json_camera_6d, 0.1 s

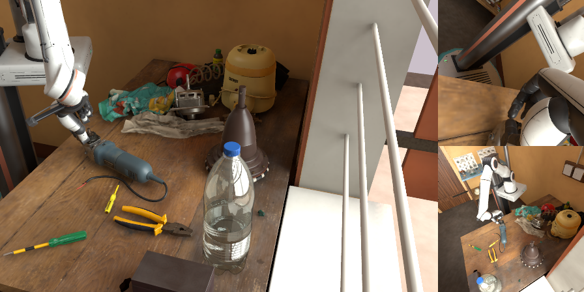R -418 -23 1229, 19 70 69, -60 -47 64, 0, tips 24 55 155, 26 79 157, 9 62 105, -14 57 94, -30 55 84. Base. Camera 1511, 3 -83 -56
{"arm": {"position": [-0.418, -0.023, 1.229], "rotation": [-0.773, 0.543, -0.328, -0.603, -0.471, 0.643], "gripper": 0.000, "thumb": [0.024, 0.055, 0.155], "index": [0.026, 0.079, 0.157], "middle": [0.009, 0.062, 0.105], "ring": [-0.014, 0.057, 0.094], "little": [-0.030, 0.055, 0.084]}, "base": [0.000, 0.000, 0.000]}

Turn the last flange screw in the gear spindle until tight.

{"arm": {"position": [-0.418, -0.023, 1.230], "rotation": [-0.828, 0.496, -0.262, -0.519, -0.502, 0.691], "gripper": 0.000, "thumb": [0.024, 0.057, 0.154], "index": [0.027, 0.075, 0.157], "middle": [0.008, 0.062, 0.106], "ring": [-0.014, 0.057, 0.093], "little": [-0.030, 0.055, 0.085]}, "base": [0.000, 0.000, 0.000]}
